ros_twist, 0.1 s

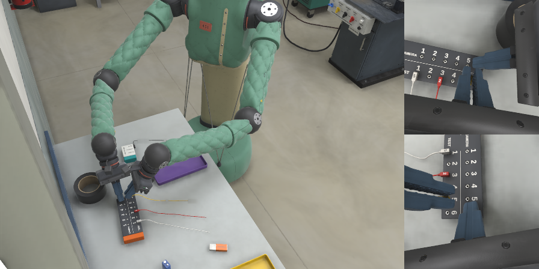R 1072 -63 40, 42 42 -81, 71 -70 0, 0. L 1067 -29 75, 32 -46 -83, -81 -58 1, 6. Camera 1763 455 1214, -67 -21 -71, -32 95 3

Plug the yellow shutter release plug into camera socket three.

right_twist: {linear: {x: 0.000, y: 0.002, z: 0.000}, angular: {x: 0.00, y: 0.00, z: 0.00}}
right_gripper: {position: 0.000}
left_twist: {linear: {x: 0.093, y: 0.002, z: -0.033}, angular: {x: 0.00, y: 0.00, z: 0.00}}
left_gripper: {position: 0.000}
